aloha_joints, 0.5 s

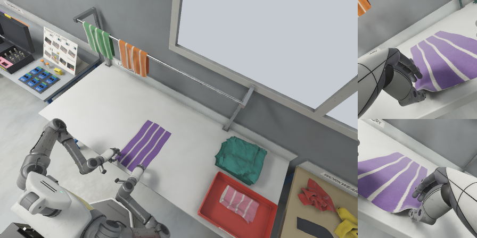R joints 19 38 -69 131 -22 -82 83, 473 -87 39, 30 14 -94, 95 0 30, 27, tips 15 29 134, 25 72 136, 7 72 135, -11 73 131. L joints 55 50 -109 134 -17 -88 123, 472 106 38, 30 -14 -95, -95 -1 -30, 29, tips 15 -28 134, 25 -73 135, 7 -73 135, -11 -74 132. Torso joints 732. Base. Camera 174 -432 1461, 50 19 -84, 50 -86 11
[0.955, 0.868, -1.909, 2.332, -0.298, -1.530, 2.145, 0.28, 0.015, -0.028, 0.134, 0.025, -0.073, 0.135, 0.007, -0.073, 0.135, -0.011, -0.074, 0.132, 0.324, 0.662, -1.200, 2.288, -0.390, -1.426, 1.444, 0.26, 0.015, 0.029, 0.134, 0.025, 0.072, 0.136, 0.007, 0.072, 0.135, -0.011, 0.073, 0.131, 0.732, 0.000, 0.000, 0.000]

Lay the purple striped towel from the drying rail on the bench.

[0.993, 0.892, -1.887, 2.426, -0.205, -1.561, 2.122, 0.37, 0.014, -0.024, 0.134, 0.025, -0.078, 0.135, 0.007, -0.078, 0.135, -0.011, -0.079, 0.132, 0.356, 0.656, -1.183, 2.379, -0.301, -1.538, 1.407, 0.36, 0.015, 0.024, 0.134, 0.025, 0.078, 0.136, 0.007, 0.076, 0.135, -0.011, 0.077, 0.131, 0.732, 0.000, 0.000, 0.000]
